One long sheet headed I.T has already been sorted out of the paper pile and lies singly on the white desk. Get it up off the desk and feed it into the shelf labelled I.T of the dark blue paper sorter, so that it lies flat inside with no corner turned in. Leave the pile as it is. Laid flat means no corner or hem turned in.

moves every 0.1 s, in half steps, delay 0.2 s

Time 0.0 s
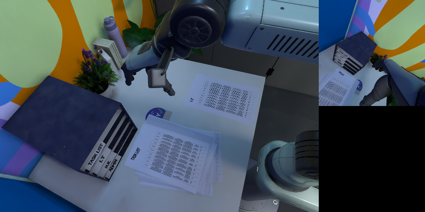C560 R482591315500600500408500539096t515488623i521606624m504606625r487607622l472604602e600552281

hold
R503506502500504500500
R509514508498512499500
R519526515494522498500
R527538521492532497500
R535548526491540496500
R539552528491546496500
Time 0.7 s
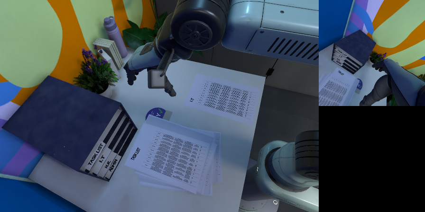C560 R483593316500600499410501544096t515488623i521606624m504606625r487607622l472604602e600552281

R539556531491548496500
R541558532489548495500
R541558532490548493500
R541558532490548493500
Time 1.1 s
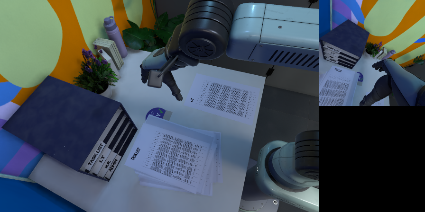C560 R489602320501600493424506564096t515488623i521606624m504606625r487607622l472604602e603552280

R542556531490548493500
R542556531491550496500
R542558531491550496500
R541558532491548496500
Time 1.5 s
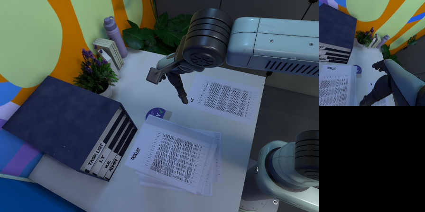C560 R496611325502599486444512582096t515488623i521606624m504606625r487607622l472604602e603552279

R542558531489548495500
R544558532489548495500
R545556530489548495500
R548556530491548496500
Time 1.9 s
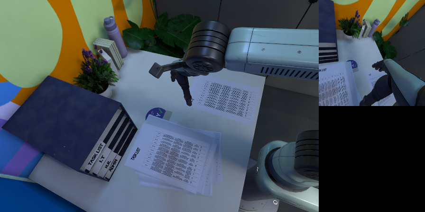C560 R503621330499598480470519594096t515488623i521606624m504606625r487607622l472604602e602552280

R553556529491548496500
R558556529492550497500
R559556527492550497500
R561554527492550497500
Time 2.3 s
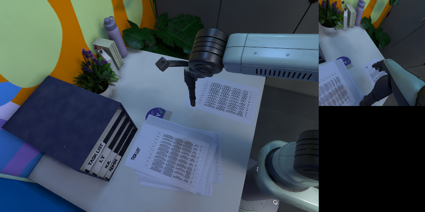C560 R510630335495597475497525597096t515488623i521606624m504606625r487607622l472604602e601552280

R566554527492550497500
R569554527494548498500
R571552526494548498500
R577552525496550499500
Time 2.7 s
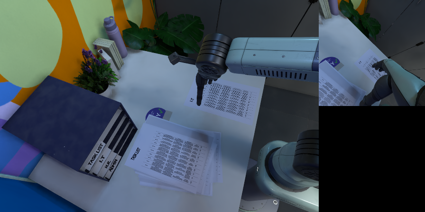C560 R520639340488596473525529592096t515488623i521606624m504606625r487607622l472604602e600552280

R579552522497550498500
R584552523497550498500
R586550522497548498500
R589550521497550501500
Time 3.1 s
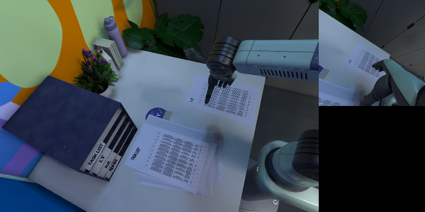C560 R532648344481595474550532580096t515488623i521606624m504606625r487607622l472604602e600552280

R592548521497550501500
R595548520497550501500
R598548520498550499500
R598548520500550500500
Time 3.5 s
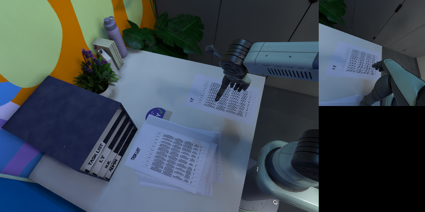C560 R545655347475594478569533565096t515488623i521606624m504606625r487607622l472604602e601552280

R599548518500550500500
R599548518500550500500
R599548518500550500500
R599548518500550500500
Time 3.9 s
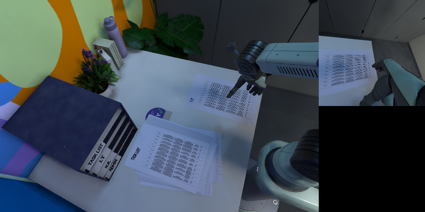C560 R563664351469594486585534539096t515488623i521606624m504606625r487607622l472604602e600552280

R597552517500550500500
R593556516500550500500
R580568510498548499500
R563582506499546497500
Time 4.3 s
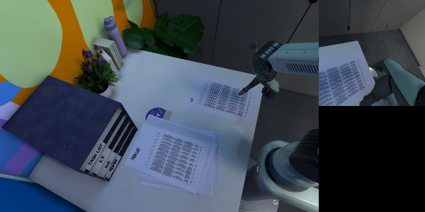C560 R579673355466594495593535513096t515488623i521606624m504606625r487607622l472604602e596552283

R545584501501538498500
R530574498501530498500
R517552497500520500500
hold
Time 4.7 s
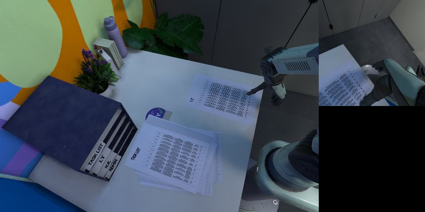C560 R590685357466594504593534488096t515488623i521606624m504606625r487607622l472604602e588553295

hold
R500504500
hold
hold
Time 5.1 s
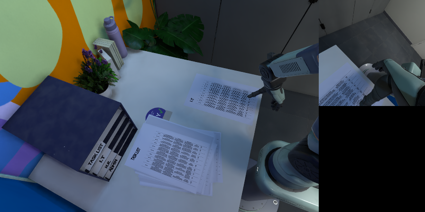C560 R592692356466594507592534480096t515488623i521606624m504606625r487607622l472604602e583555301

R493514503
R486528507
R478544512
R473554515
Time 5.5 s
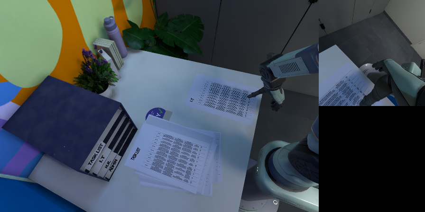C560 R592692356466594507592534480096t515488623i521606624m504606625r487607622l472604602e583555302

R475554512
R482550509
R489540505
R495532504
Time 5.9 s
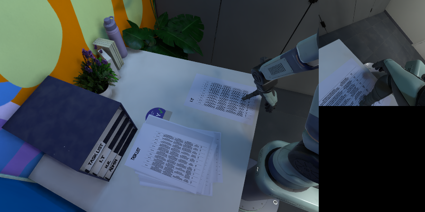C560 R588700359467594507592534480096t515488623i521606624m504606625r487607622l472604602e576559311

hold
R500510500
hold
hold
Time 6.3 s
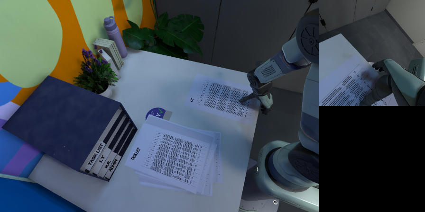C560 R587706359467594507592534480096t515488623i521606624m504606625r487607622l472604602e572562317

hold
R500504500
R499506502t500502501
hold
R499506502
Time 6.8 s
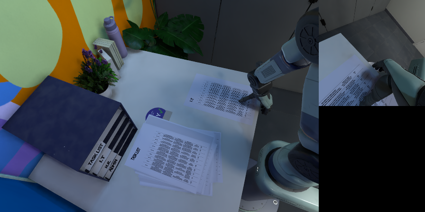C560 R587706359466594507592535480096t515486623i521606624m504606625r487607622l472604602e572562317

hold
Rt501505502
R498504499
Rt501506502
R505506496500500500500t502507502
R514510493501500506500
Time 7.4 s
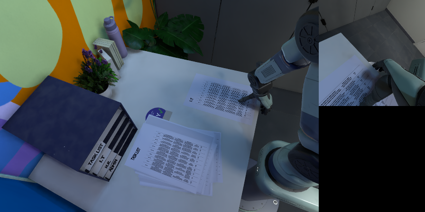C560 R587707359466594507592535480096t514485622i521606624m504606625r487607622l472604602e572563317

R528514487503500517500t501508503
R541516482505500525500t501509503
R549518477506500531500t500511504
R552518477508500532500
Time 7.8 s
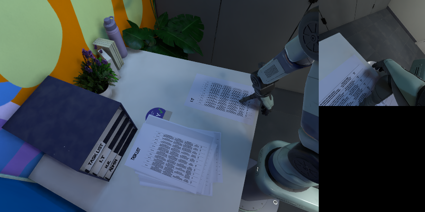C560 R588708359462592508590539481096t516484622i521606624m504606625r487607622l472604602e575562318

R552520477508500532500t500511503
R549518477506500531500t500511503e626506520
R546518478506500531500e628510514
R539516481507500526500t499511503
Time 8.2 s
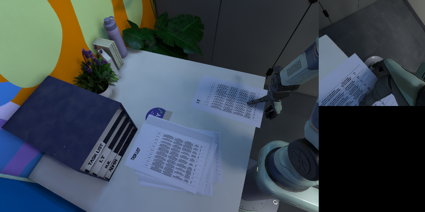C560 R596710355445583512581556483096t516486622i521606624m504606625r487607622l472604602e593561322

R532510485505500521500t499511503
R520496492503500517500
R509480494504500515500t499511503
R502478497504502522500
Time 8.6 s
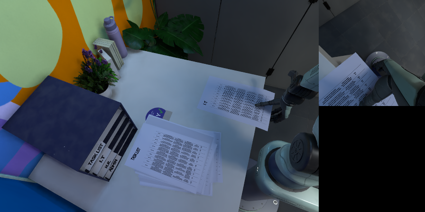C560 R602712353433573515571569485096t515487623i521606624m504606625r487607622l472604602e613563323

R498484496508502532500t500502500
R498492499509502540500t500493498
R496494499512502547500t500491498
R496494499514504548500t500492498
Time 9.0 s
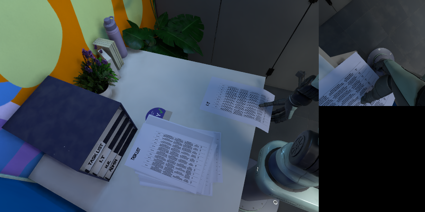C560 R602709352425564517562577486094t515497626i521606624m504606625r487607622l472604602e624563318

R496496499514504548500
R494496501514504548500
R494496501513504549500
R494496501513504549500
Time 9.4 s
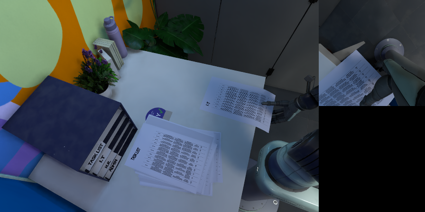C560 R601707352411540521539591491096t515488623i521606624m504606625r487607622l472604602e646570312

R493498500513504549500
R493498500512504547500
R491498499511504544500e584590465
R494498498510502536500e564576469
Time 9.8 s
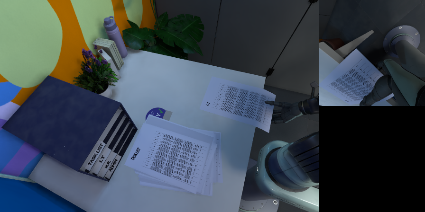C560 R600705352404512525512599497096t515488623i521606624m504606625r487607622l472604602e665583305

R496500499507502526500
R497500501503502517500
hold
R500500500501500503500
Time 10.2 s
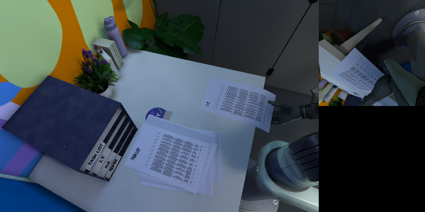C560 R598704352404490527490599503096t515488623i521606624m504606625r487607622l472604602e677596300

hold
hold
Rt500510501i500490501m500489500r500489500l500492504
Rt500512501i500488501m500488500r500488500l500491505
Rt500513501i500487501m500488500r500489500
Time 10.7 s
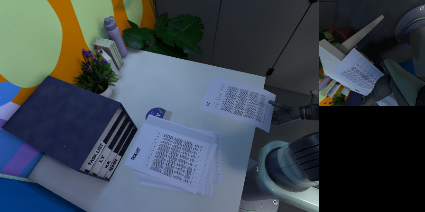C560 R598704352405486527487599504096t515488623i521606624m504606625r487607622l472604602e678599300

Rt500512500i500489500m500488500r500489500l501493503
Rt500513500i500488500m500488500r500488500l501491503
Rt500512500i500490500m500488500r500488500l501490502
Rt500512500i500489500m500488500r500488500l500486501
